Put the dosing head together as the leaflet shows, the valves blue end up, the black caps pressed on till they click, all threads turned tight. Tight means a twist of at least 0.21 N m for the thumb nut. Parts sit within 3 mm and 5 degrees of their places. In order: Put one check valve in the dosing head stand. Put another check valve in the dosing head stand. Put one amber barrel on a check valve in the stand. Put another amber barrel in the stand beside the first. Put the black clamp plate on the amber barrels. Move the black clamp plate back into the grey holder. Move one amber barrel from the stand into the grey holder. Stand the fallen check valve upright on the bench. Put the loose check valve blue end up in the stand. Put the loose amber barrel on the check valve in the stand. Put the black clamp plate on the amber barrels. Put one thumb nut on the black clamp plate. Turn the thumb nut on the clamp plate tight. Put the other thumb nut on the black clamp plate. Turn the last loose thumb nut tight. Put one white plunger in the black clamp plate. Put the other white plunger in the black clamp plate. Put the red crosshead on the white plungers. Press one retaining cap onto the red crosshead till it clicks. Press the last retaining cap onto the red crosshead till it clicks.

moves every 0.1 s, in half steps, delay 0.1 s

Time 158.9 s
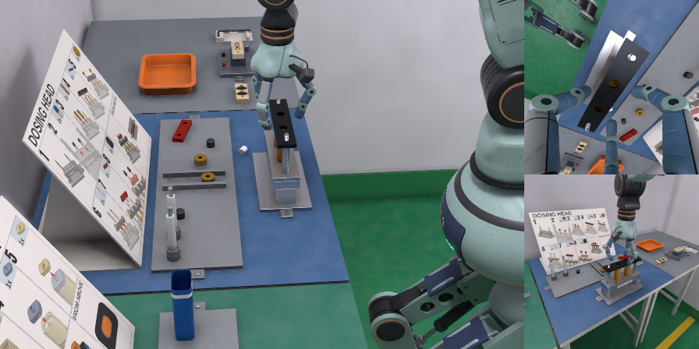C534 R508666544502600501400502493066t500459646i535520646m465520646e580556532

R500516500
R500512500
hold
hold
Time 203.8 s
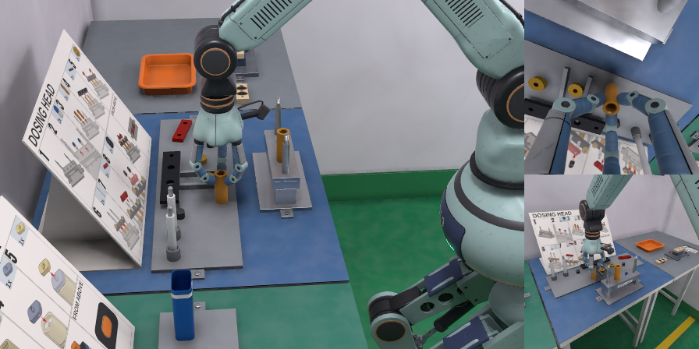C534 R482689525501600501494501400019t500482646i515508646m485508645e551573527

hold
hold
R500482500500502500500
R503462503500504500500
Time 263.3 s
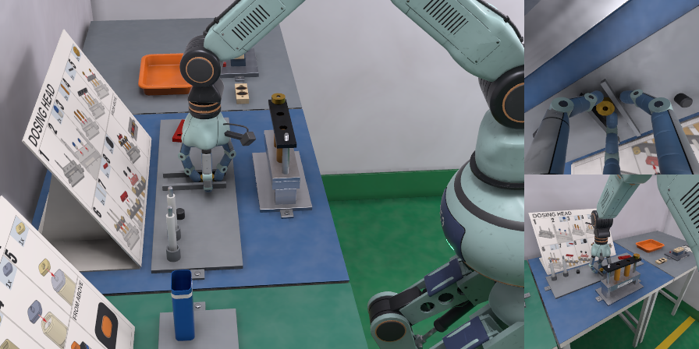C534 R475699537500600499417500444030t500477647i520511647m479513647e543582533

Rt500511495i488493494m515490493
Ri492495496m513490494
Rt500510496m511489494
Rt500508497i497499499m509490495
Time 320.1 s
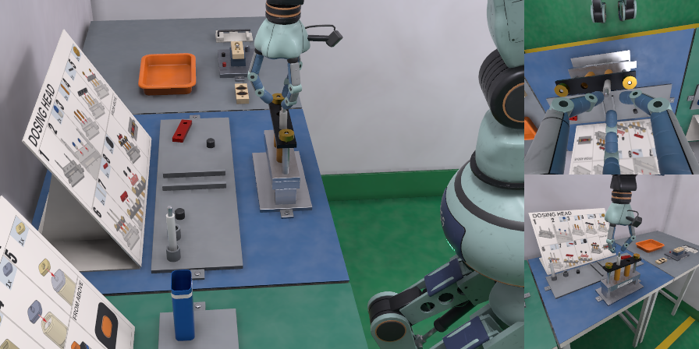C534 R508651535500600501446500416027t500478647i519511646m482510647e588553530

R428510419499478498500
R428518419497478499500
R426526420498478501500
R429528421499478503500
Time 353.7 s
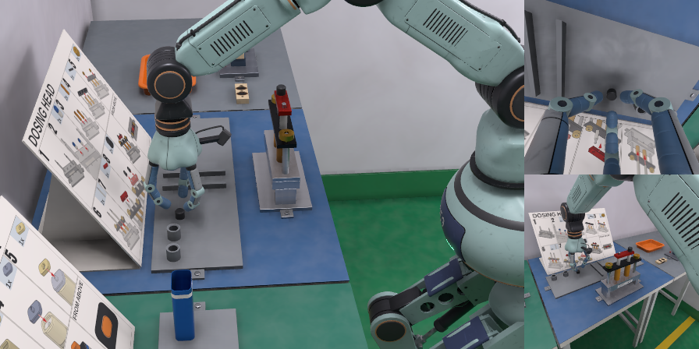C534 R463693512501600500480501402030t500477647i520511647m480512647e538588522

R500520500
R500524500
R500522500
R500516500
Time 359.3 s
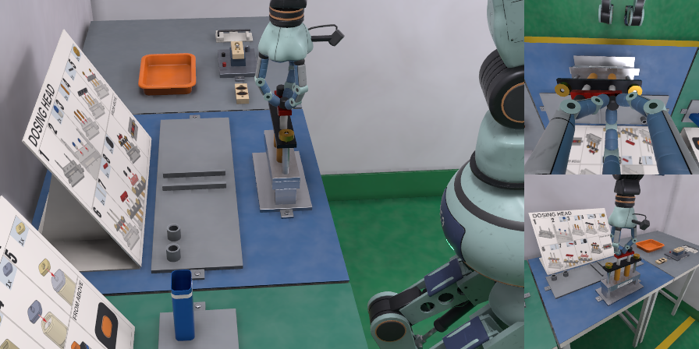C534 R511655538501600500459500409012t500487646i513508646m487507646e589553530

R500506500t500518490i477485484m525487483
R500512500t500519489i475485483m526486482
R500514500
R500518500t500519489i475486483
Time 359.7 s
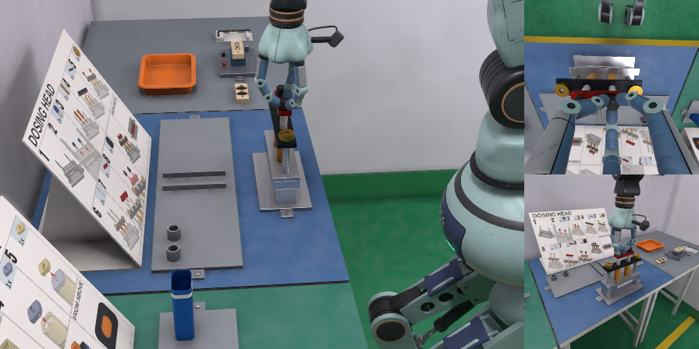C534 R511655538500600500459500409011t500488646i514507646m488507646e588553530

hold
Rt500519489m525485482
R500506500
R500500500
R500494500
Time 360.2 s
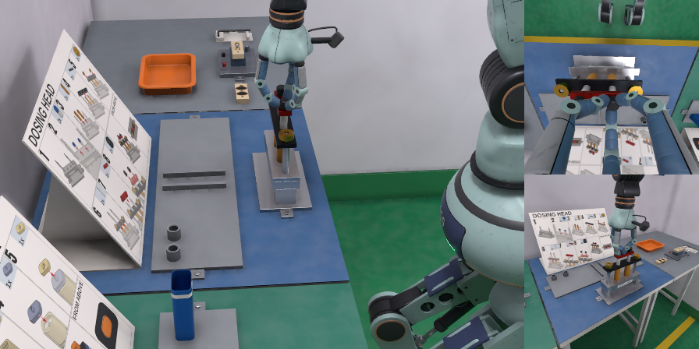C534 R511655538501600500459500409011t500488645i513507645m488506646e588553530

R500490500
R500490500
hold
hold
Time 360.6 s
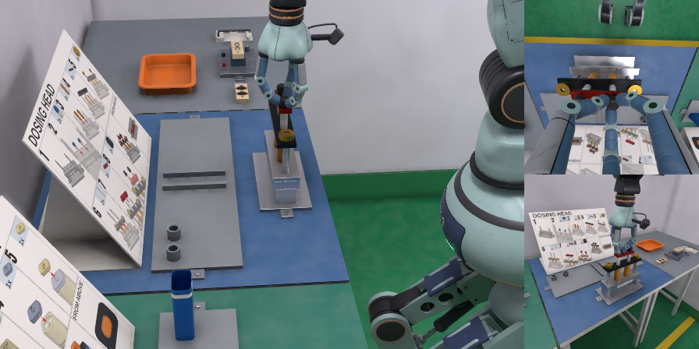C534 R511654538501600500459501409011t500488646i513507646m488506646e589553530

hold
R500506500
R500512500t500515492i481489488m520490488
Rt500505498i493496497m507496497
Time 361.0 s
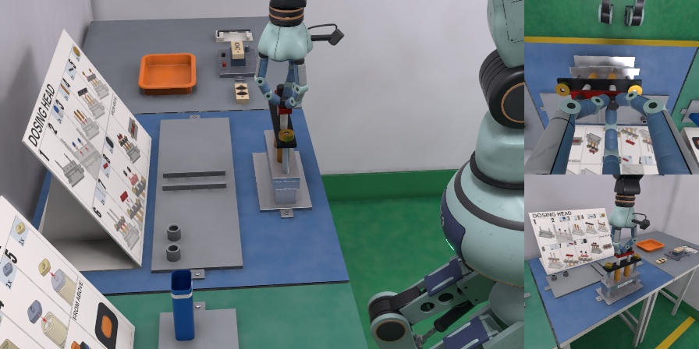C534 R511655538501600500459500409011t500488646i513507646m488506646e589553530

Rt500499500i501500500m499500500
Rt500497500i503501500m497501500
Rt500496500i504502500m496502500
Rt500492500i506504500m494504500
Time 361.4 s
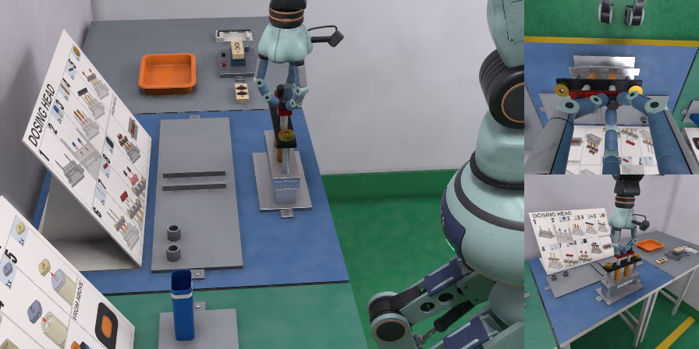C534 R511655538501600500459500409017t500485646i516508646m485507646e588553530

Ri504503500
Ri501501500m497502500
R500498500m499501500
R500484500
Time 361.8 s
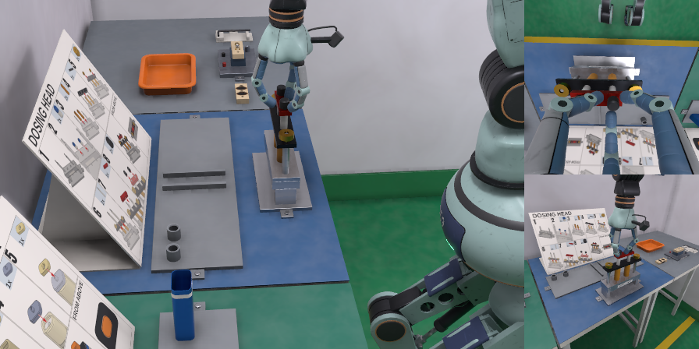C534 R511655538501600500459501409029t500478646i520511646m480511646e588553530

R500468500
R500454500
R500444500
R500436500
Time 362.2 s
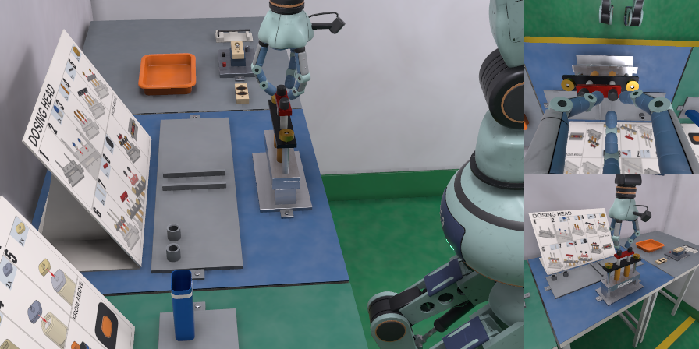C534 R511647538501600500459500409028t500478646i519511646m480511646e591552530

R500434500
R500446500
R500460500
R500480500
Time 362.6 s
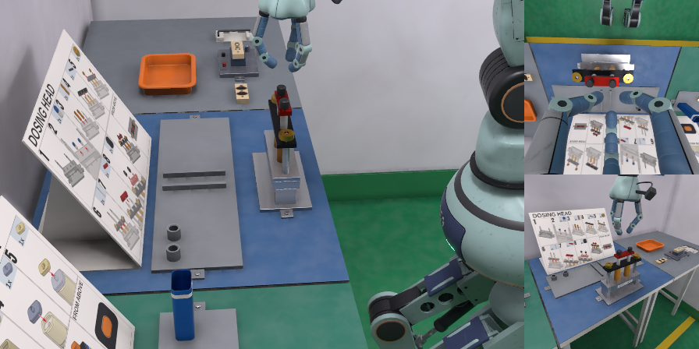C534 R511634538501600500459500409028t500478646i519511646m480511646e595551530

hold
hold
hold
hold
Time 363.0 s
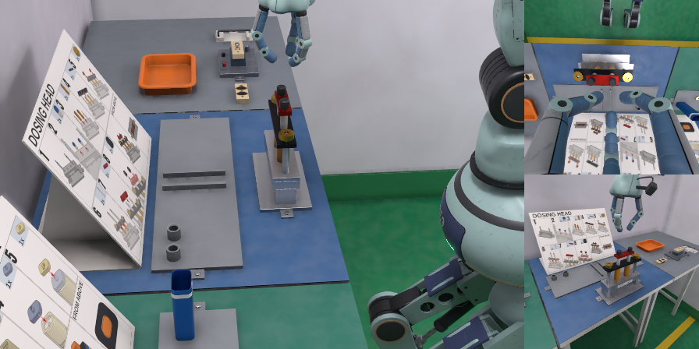C534 R511633538501600500459501409028t500478646i519511646m480511646e596551530

hold
hold
hold
hold
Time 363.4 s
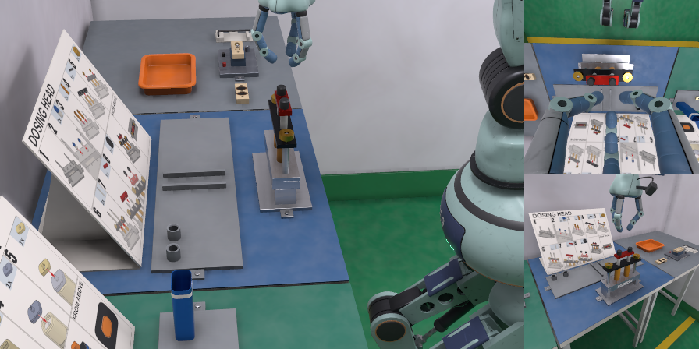C534 R511633538501600500459501409028t500478646i519511646m480511646e596551530

done
